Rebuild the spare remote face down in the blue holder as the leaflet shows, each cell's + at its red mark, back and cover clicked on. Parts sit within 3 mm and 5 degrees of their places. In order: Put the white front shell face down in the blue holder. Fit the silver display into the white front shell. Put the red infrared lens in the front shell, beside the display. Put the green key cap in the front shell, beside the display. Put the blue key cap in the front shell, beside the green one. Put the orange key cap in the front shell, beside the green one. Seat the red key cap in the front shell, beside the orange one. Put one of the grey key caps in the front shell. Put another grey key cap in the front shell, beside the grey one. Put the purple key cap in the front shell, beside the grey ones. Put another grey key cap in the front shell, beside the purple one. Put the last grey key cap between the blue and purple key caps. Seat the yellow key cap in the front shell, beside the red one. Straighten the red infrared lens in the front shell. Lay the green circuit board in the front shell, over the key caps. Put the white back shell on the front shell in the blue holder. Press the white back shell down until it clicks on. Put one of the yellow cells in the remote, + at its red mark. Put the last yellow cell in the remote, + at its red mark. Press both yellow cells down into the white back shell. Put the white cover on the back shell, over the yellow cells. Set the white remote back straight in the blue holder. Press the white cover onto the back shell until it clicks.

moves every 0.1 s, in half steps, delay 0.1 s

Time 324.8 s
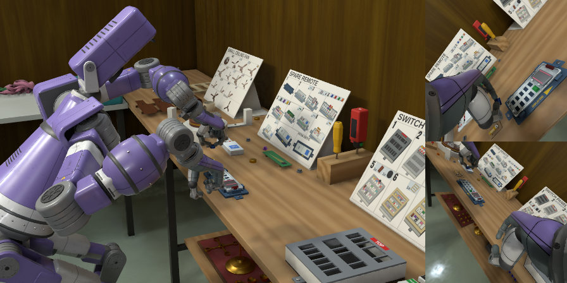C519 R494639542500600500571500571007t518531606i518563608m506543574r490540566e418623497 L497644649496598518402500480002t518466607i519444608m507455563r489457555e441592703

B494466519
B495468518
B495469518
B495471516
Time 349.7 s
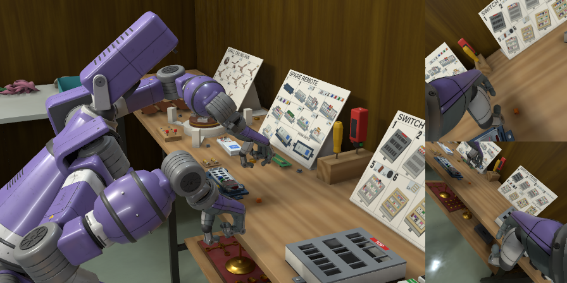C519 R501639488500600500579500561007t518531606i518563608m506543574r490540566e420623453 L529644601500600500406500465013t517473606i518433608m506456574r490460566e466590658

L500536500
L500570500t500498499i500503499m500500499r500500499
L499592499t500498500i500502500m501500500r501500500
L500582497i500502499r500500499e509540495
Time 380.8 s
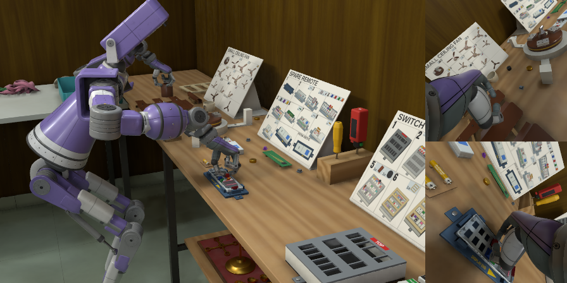C519 R509666636506593463593509536001t518535606i518557608m507545562r490543556e419608610 L441640848500600500400500501007t517469606i518437608m506457574r490459566e350622845

R498506504507500505500
R499506501510500505500
R500506500510500505500
hold
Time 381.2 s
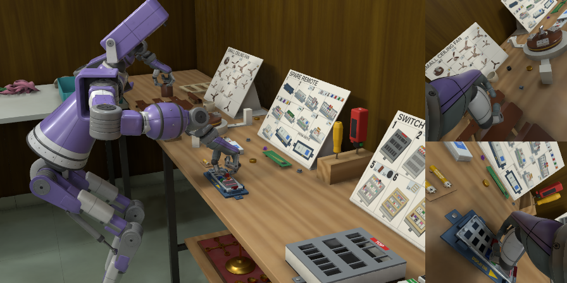C519 R509666636504595468593509537001t518535606i518557608m507545562r490543556e418608610 L441640848500600500400500501007t517469606i518437608m506457574r490459566e350622845

hold
hold
Rt501503499i501496499
Rt500501500i500499500
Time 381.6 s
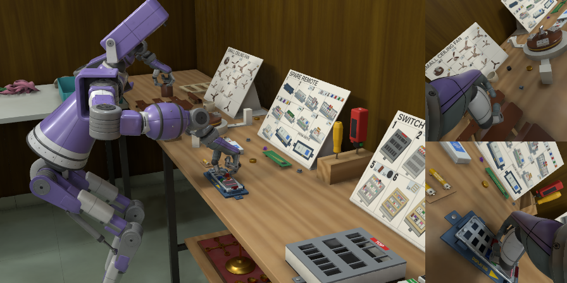C519 R509666636503595469593509537002t518534606i518557608m507545562r490543556e418608610 L441640848500600500400500501007t517469606i518437608m506457574r490459566e350622845

Rt500499500i500501500
Rt500498500i500502500
Rt500497500i500503500
Ri499504501
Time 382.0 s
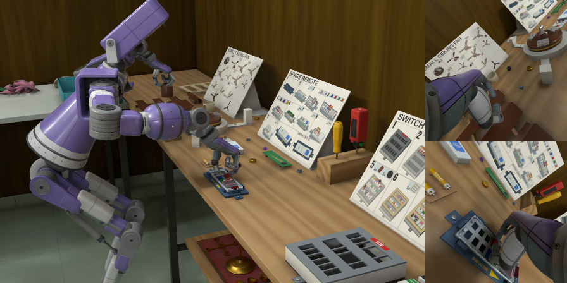C519 R509666636503595469593509537004t518532606i519558606m507545562r490543556e418608610 L441640848500600500400500501007t517469606i518437608m506457574r490459566e350622845

hold
Rt500500499i499504502
Ri499504502
Ri499504502
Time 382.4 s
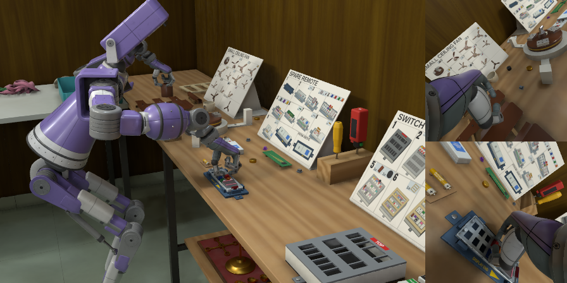C519 R509666636503595469593509537006t518531605i518560606m507545562r490543556e418608610 L441640848500600500400500501007t517469606i518437608m506457574r490459566e350622845

Ri499504502
hold
Ri499504502
hold
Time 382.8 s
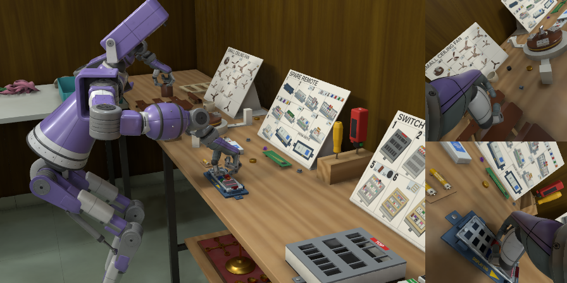C519 R509666636503595469593509537007t518531605i518561607m507545562r490543556e418608610 L441640848500600500400500501007t517469606i518437608m506457574r490459566e350622845

hold
hold
Ri499503503
hold
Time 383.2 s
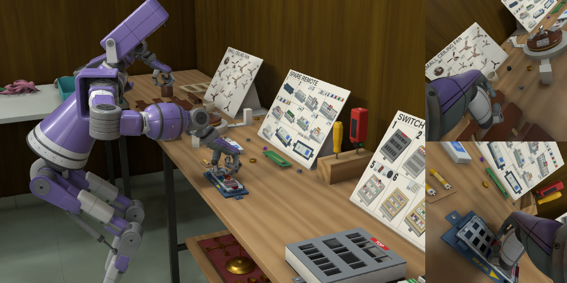C519 R509666637503595469593509537007t518531605i518561607m507545562r490543556e418608610 L441640848500600500400500501007t517469606i518437608m506457574r490459566e350622845

hold
R499506499
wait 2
R499500499
R499492499
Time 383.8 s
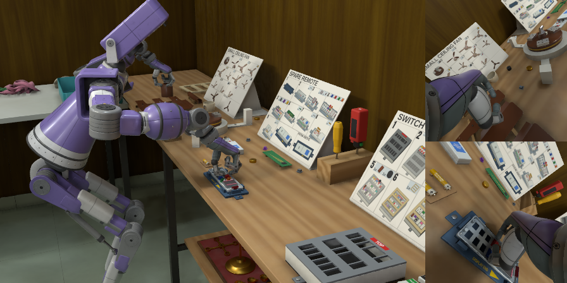C519 R508666637503595469593509537007t518531605i518562608m507545562r490543556e418608610 L441640848500600500400500501007t517469606i518437608m506457574r490459566e350622845

R501480499
R503468500i500501500m500500502r500499502
R501464501t499500501i500499499m500499506r500499505
R500468500i500498498m500500507r500497506
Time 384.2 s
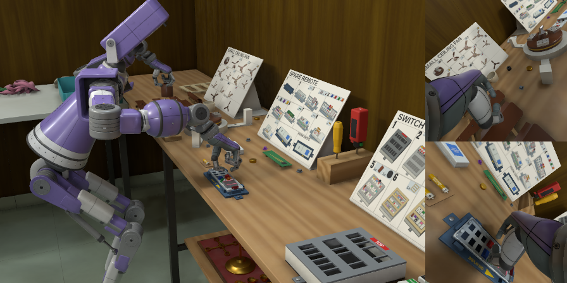C519 R509661637503595469593509537008t518531605i517564609m507544565r490542558e418607610 L441640848500600500400500501007t517469606i518437608m506457574r490459566e350622845

R500480500t500500501m500500506r500498506
R500492500i500499499m500500506r500499505
hold
Rr500500502
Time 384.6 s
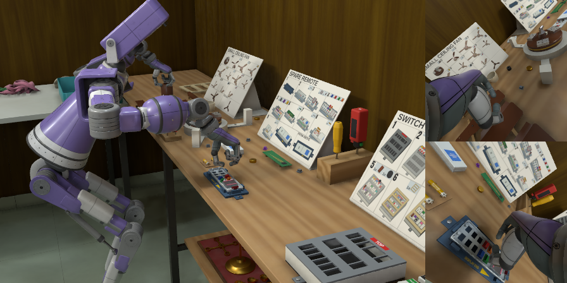C519 R509658636503595469593509537007t518531606i518563608m507544573r490540565e418607610 L441640848500600500400500501007t517469606i518437608m506457574r490459566e350622845

R500498497501500501500
R502484485507500502500
R508470466517502501500
R513476436532504503500
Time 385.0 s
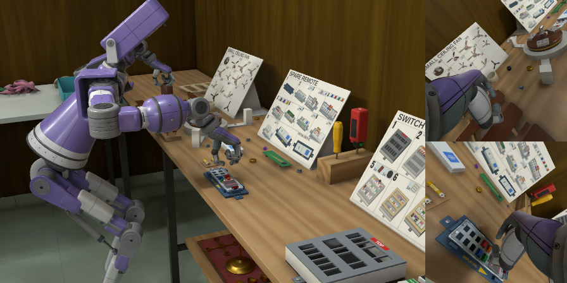C519 R509655634502597474593508537007t518531606i518563608m507544573r490540566e417606610 L441640848500600500400500501007t517469606i518437608m506457574r490459566e350622845

R518492409544506504500
R517512413538506501500
R512524438523504499500
R506520471510502499500
